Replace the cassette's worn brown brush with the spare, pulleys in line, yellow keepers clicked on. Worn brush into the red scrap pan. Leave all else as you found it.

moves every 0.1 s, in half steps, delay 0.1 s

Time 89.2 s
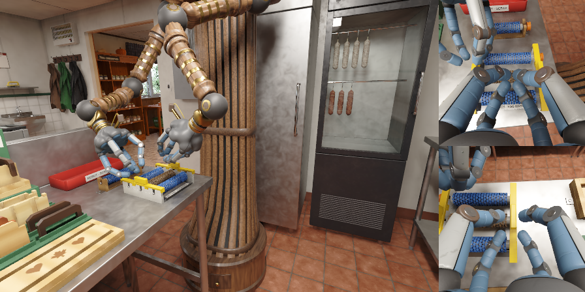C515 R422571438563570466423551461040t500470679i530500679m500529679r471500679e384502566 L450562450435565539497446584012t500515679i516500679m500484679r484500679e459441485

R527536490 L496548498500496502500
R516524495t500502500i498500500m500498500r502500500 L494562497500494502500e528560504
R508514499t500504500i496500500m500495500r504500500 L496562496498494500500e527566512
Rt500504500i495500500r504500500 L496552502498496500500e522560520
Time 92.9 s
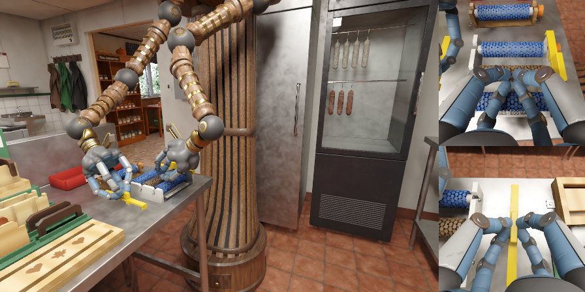C515 R418583418561570461421545458008t500489676i518505675m506516674r490497674e388492540 L446579450433565536494447584012t500516679i516500679m500485679r485501679e464460492

Rt502528478m480480487r538503465
Rt503528478i467479475m480481488
Rt503528478m479481488r538504464 Lm484477506
Rt503528478i468478475m478482488
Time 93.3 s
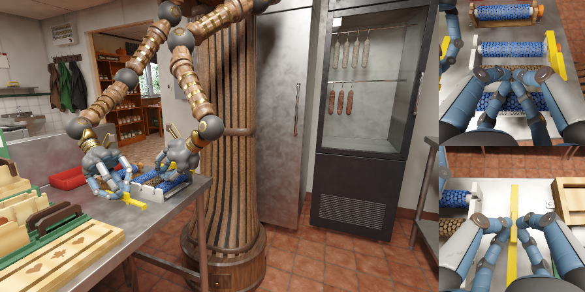C515 R418583418561570461421545458008t500488676i518505675m506516674r490497674e388492539 L446579450433565536494447584012t500516679i516500679m499485679r486499678e464460492

Rt503528477r539504463 Lm485477506r481481505
R502506500t503528478i468477475m477483489
R500514502500496498500t503528478
R500520502500494498500t503528478m476483489r539504462 Lm486477506r480482506
R500522500t503528478
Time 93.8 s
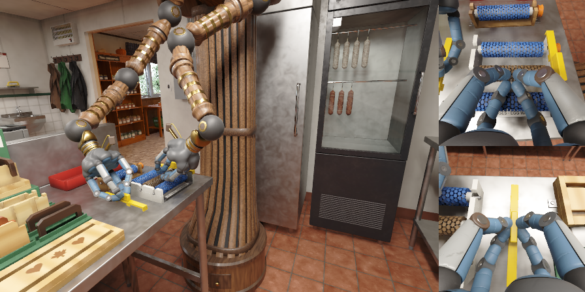C515 R418585418562569463423546457008t500488676i518505675m506516674r490497674e389491538 L446579450433565536494447585012t500516679i516500679m499484679r486498678e464460492

R502520500500498500500t503528478i468477476
R502514502t503528478r540503461 Lr479483506
R502508502t502515490i481492488m493490495r523502483
R502504500t500501500i499500500m500499500r501500500
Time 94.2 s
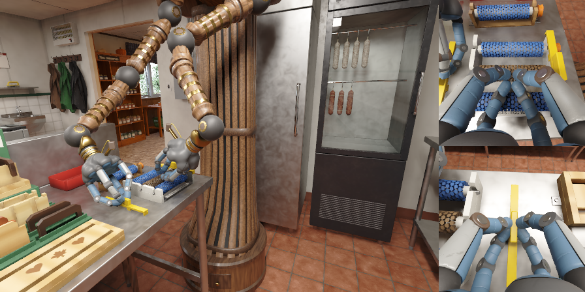C515 R418589418563569463423546456008t500488676i518505676m506516674r490497674e392489533 L446579450433565536494447584012t500516679i516500679m499485679r486499678e464460492

R502502500t500499500i501500500m500501500r499500500 Lm487477506r479484506
Rt500499500i501499500m499501500r499500500
Rt500499499i501499499m499502499r498501499
Rt500498499i502499499m499502499r498501500 Lm487477507r478485507
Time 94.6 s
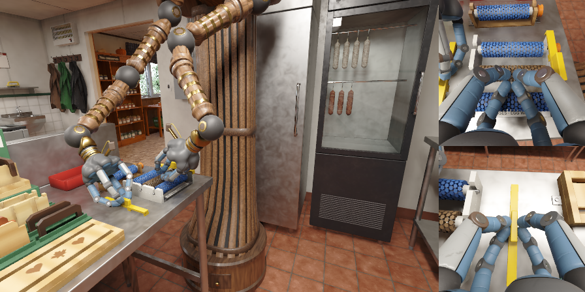C515 R418589418563569463423546456014t500485677i520506676m507518675r488496674e392489533 L446579450434565536494447585012t500516679i516500679m499485678r486498678e464460492

Rt500489500i510497501m496512502r488502502
Rt500488502i514495503m495515504r486503504
Rt500490502i511495503m495512504r485503504 Lm488477507r478486506
Rt500495501i503497502m497505502r492502503
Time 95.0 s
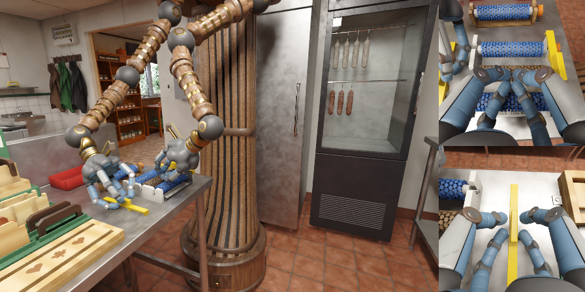C515 R418590418563569463423546456033t500476677i529503677m503528676r478498676e392489533 L446579450434565536494447584012t500516679i516500679m499485679r485498679e464460492

Ri498499500m498500501
Ri496500500m499500501r496501502 Lr477487506
Rt500499500m499500501
Rr495502502
Rm499500501
R502494502r495502502 L514518501t500506500i505500500m489470507r470488507
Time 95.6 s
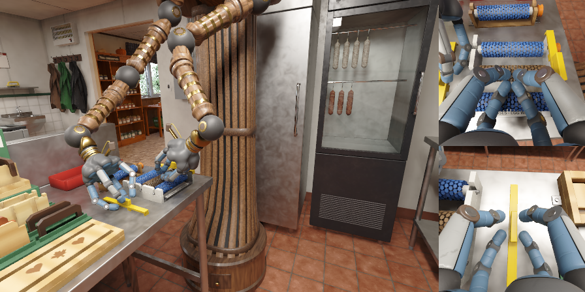C515 R418589418563569463423546456042t500470678i530500679m501532679r473499678e392489533 L446579450433565536494447585012t500516679i516500679m499485679r486499678e464460492

R500482502r494502502 L516506503t500511500i511500500m489463506r462488506
R496458504 L521484508t500513500i513500500m490459504r457490504
R493432509m500498499r501500500 L525462516t500508500m492462502r460492503
R496426528 L531456538502500502500r469493502
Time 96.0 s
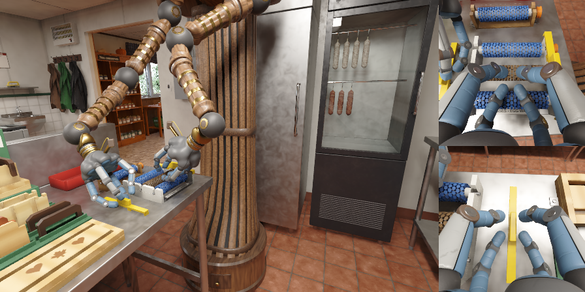C515 R417585418562569463423546456042t500470679i529500679m500532680r467501680e389491537 L447576450434566536494447585039t500526679i525500679m495468681r470493680e462458493

R509434557500498498500r503499499e494538579 L541464565500500498500m495486500r483498501e470476531
R517448581500498498500m500499500e526556590 L537478583498500496500m504509499r500503500e469482541
R520464595 L527496584m509523498r522510499e478496544
R526482600t500503500i497500500m500497500r504500500 L514514571500502498500m509524498r526510498e487508537
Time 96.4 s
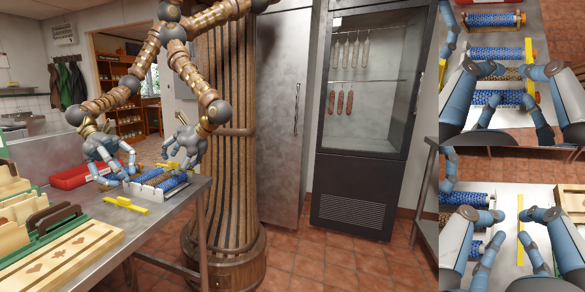C515 R417571428562569463423546456041t500470679i529500679m500530679r470500679e387500557 L454569462434567535492448585065t500529679i530500679m491445682r443490682e455452501

R532496596502500496500t500509500i491500500m500491500r510500500 L494532545m505516498r521507498e498514522
R538508589503500494500t500511500i488500500m500488500r512500500 L478542524r511503498e505520512
R542526577505502490500i492500500m500491500r508500499 L479538512m501504499e506518505
R543542563505502488500t500510494i484500491m500484491r517500491 L491528507t500497500i497500500m501504499r504500499e506514501
